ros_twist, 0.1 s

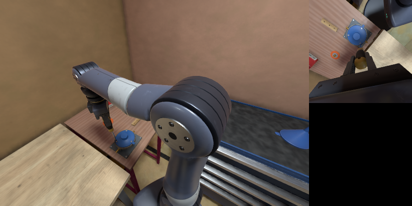R 403 189 237, 1 0 -100, -100 2 -1, 31. Base. Camera 19 121 612, 71 -30 -64, -39 -92 0

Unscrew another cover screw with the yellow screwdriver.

twist: {linear: {x: -0.008, y: 0.003, z: -0.041}, angular: {x: 0.03, y: -0.01, z: -0.41}}
gripper: {position: 0.021}
cmd_vel: {linear: {x: 0.000, y: 0.000}, angular: {z: 0.00}}
